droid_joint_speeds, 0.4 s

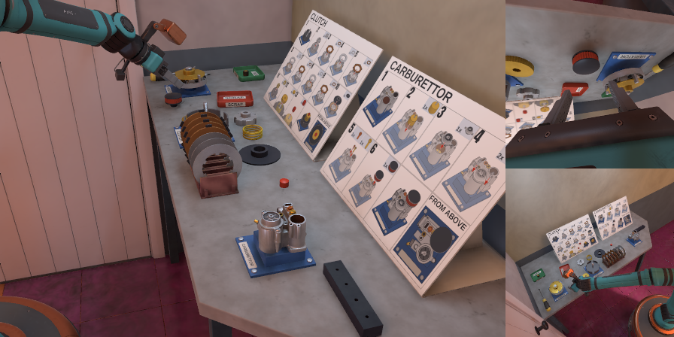R joints -53 7 105 -36 35 53, 587 576 84, 63 28 -73, -40 92 0, 68. Camera 527 -830 581, 18 85 -50, 98 -21 0

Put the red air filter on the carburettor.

[0.00, 0.04, 0.08, -0.11, -0.09, 0.13, 0.38]
